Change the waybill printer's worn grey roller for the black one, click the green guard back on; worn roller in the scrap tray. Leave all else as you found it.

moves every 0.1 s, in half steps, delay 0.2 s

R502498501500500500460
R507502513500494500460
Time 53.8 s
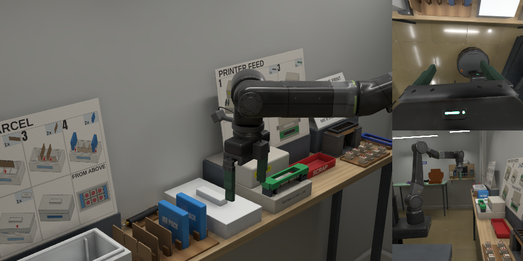C521 R521636522500600500564500577110e610564500

R514506530500486500460
R526510559500472500460
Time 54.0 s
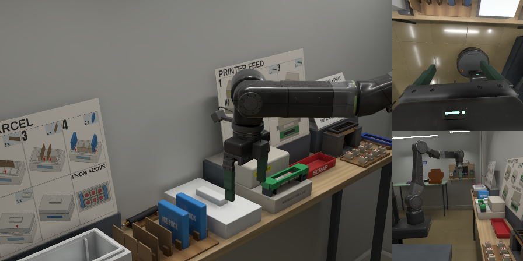C521 R521636522500600500564500577110e610564500

R537514585500460500465
R545518604500450500500
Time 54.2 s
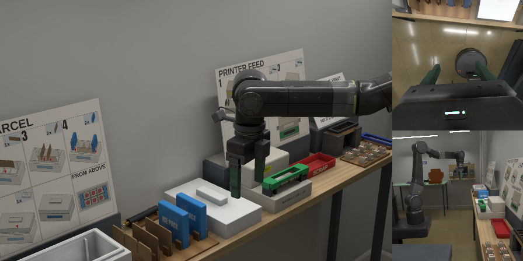C521 R522637526500600500558500581076e610564501

R547520613500446500500
R550522616500444500500
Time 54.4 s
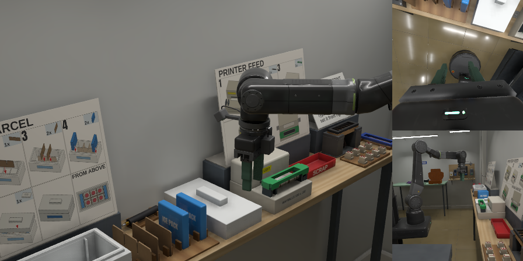C521 R527639536500600500544500590051e611564503

R549522618502442501500
R549522618502442501500
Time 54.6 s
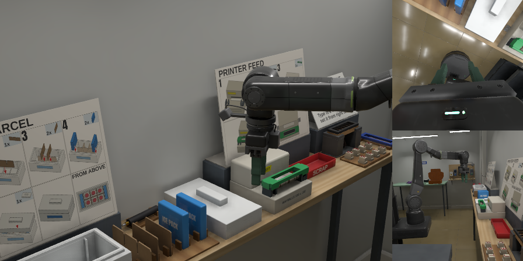C521 R532641548500600499525501597051e612564505

R549522618503444499500
R549524618503444499500
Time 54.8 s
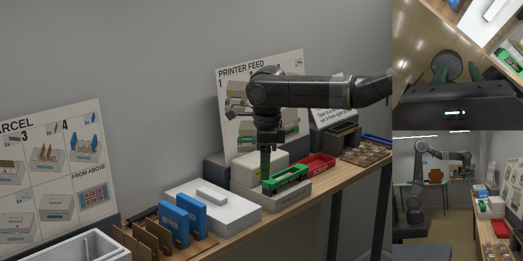C521 R537643560500600499504501600051e612564509

R550524616501444498500
R550526616500446500500
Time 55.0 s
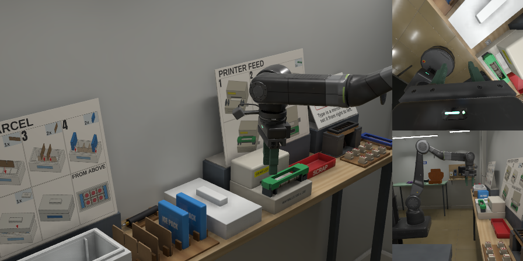C521 R542646573500600500483500599051e610565513

R548528615502448501500
R546530612502454501500
